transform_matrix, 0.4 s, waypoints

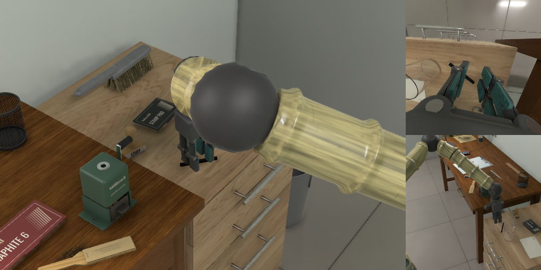R 538 -754 63, -4 -12 -99, 83 55 -10, 30. Camera 670 380 1056, -10 -77 -63, -99 12 1
matrix: -0.554 0.832 -0.040 0.538 0.829 0.546 -0.122 -0.754 -0.079 -0.100 -0.992 0.063; gripper: 0.030

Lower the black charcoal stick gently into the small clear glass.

matrix: -0.076 0.996 0.042 0.549 0.991 0.080 -0.109 -0.767 -0.112 0.033 -0.993 0.064
